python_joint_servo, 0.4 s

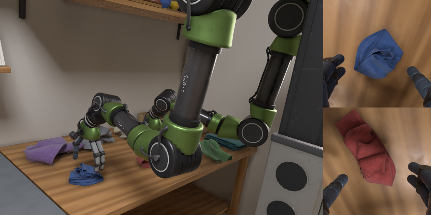R joints -17 -1 103 -21 -68 -147, 508 -129 72, -1 0 -100, -97 24 1, 100, tips 0 -58 146, 12 59 147, -12 58 147. L joints -9 1 101 -12 -63 -162, 533 171 73, 0 0 -100, 99 13 0, 105, tips 0 60 147, 12 -62 148, -12 -61 148. Torso joints 697. Base. Camera -266 745 533, 63 -74 -23, -74 -66 13
right.servo_j([-0.295, -0.015, 1.791, -0.365, -1.180, -2.566])
right.gripper.move(0.100)
right.move_thumb(0.000, -0.058, 0.146)
right.move_index(0.012, 0.059, 0.147)
right.move_middle(-0.012, 0.058, 0.147)
left.servo_j([-0.155, 0.010, 1.762, -0.209, -1.099, -2.823])
left.gripper.move(0.105)
left.move_thumb(0.000, 0.060, 0.147)
left.move_index(0.012, -0.062, 0.148)
left.move_middle(-0.012, -0.061, 0.148)
torso.move(0.697)
base.move(0.000, 0.000, 0.000)

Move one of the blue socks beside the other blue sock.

right.servo_j([-0.334, 0.015, 1.775, -0.496, -1.292, -2.335])
right.gripper.move(0.088)
right.move_thumb(0.000, -0.052, 0.146)
right.move_index(0.012, 0.052, 0.147)
right.move_middle(-0.012, 0.052, 0.147)
left.servo_j([-0.181, 0.030, 1.757, -0.344, -1.170, -2.606])
left.gripper.move(0.099)
left.move_thumb(0.000, 0.058, 0.146)
left.move_index(0.012, -0.057, 0.147)
left.move_middle(-0.012, -0.057, 0.147)
